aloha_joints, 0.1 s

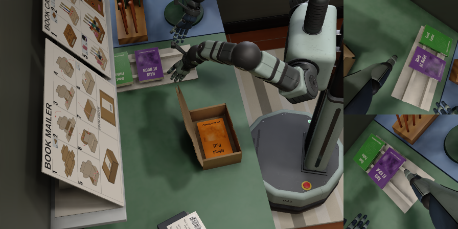R joints 123 33 58 97 38 -20 61, 553 -53 172, 5 90 -43, 40 -41 -82, 25, tips 47 87 63, 23 120 81, 4 129 86, -15 122 82. L joints 143 17 29 111 14 -11 97, 538 51 171, 32 -83 -46, -25 -54 81, 22, tips 46 -87 63, 22 -118 85, 3 -125 90, -15 -118 86. Torso joints 617. Base. Camera 225 1262 1653, 16 -53 -83, -98 -20 -7
[2.503, 0.290, 0.508, 1.936, 0.236, -0.191, 1.687, 0.27, 0.046, -0.087, 0.063, 0.022, -0.118, 0.085, 0.003, -0.125, 0.090, -0.015, -0.118, 0.086, 2.139, 0.583, 1.010, 1.702, 0.664, -0.354, 1.061, 0.31, 0.047, 0.087, 0.063, 0.023, 0.120, 0.081, 0.004, 0.129, 0.086, -0.015, 0.122, 0.082, 0.617, 0.000, 0.000, 0.000]

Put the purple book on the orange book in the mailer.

[2.425, 0.238, 0.510, 1.812, 0.246, -0.165, 1.713, 0.28, 0.046, -0.087, 0.063, 0.022, -0.120, 0.082, 0.003, -0.129, 0.086, -0.015, -0.121, 0.082, 2.066, 0.487, 0.976, 1.459, 0.596, -0.457, 0.920, 0.31, 0.047, 0.087, 0.063, 0.022, 0.121, 0.082, 0.004, 0.129, 0.085, -0.015, 0.122, 0.082, 0.617, 0.000, 0.000, 0.000]
